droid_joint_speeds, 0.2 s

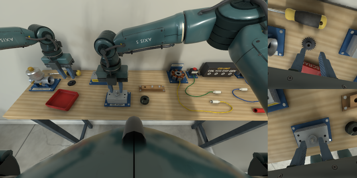R joints 104 0 -106 87 -75 75 -96, 404 78 978, 0 0 -100, -1 -100 0, 31. L joints 108 52 -121 85 -77 75 -152, 510 341 961, -1 -1 -100, -1 -100 1, 34. Torso joints 413. Base. Head 0 50. Camera 106 0 1337, 64 0 -77, 0 -100 0

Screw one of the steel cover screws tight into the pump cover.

[0.06, 0.02, 0.07, 0.00, 0.05, 0.07, -0.01, 0.72, 0.00, 0.00, 0.00, 0.00, 0.00, 0.00, 0.00, 0.69, 0.000, 0.000, 0.000, 0.00, 0.00, 0.00]
